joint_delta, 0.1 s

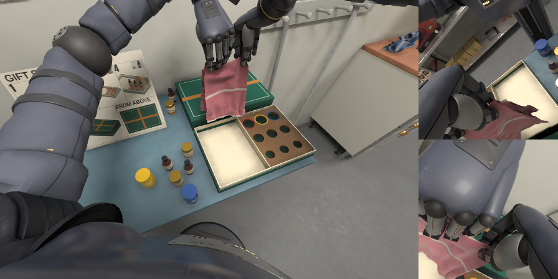R joints 124 17 -108 86 102 -54 35, 573 37 317, 0 0 -100, 82 58 0, 0, tips 14 37 125, 21 51 126, 4 52 126, -12 47 121, -28 49 109. L joints 96 25 -69 65 126 -112 -90, 521 111 318, 6 -9 -99, 82 57 0, 0, tips 15 -37 125, 21 -52 126, 3 -50 127, -12 -47 122, -27 -49 110. Torso joints 729. Base. Head 14 55. Camera 120 18 550, 56 14 -82, 24 -97 0

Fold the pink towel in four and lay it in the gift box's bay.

R500500500499500500499499t503521492i499490496m501494497r500500500l500500500 L500500500499500500500500t501479492i499511496m502509496r500499500l500500500 B500500500
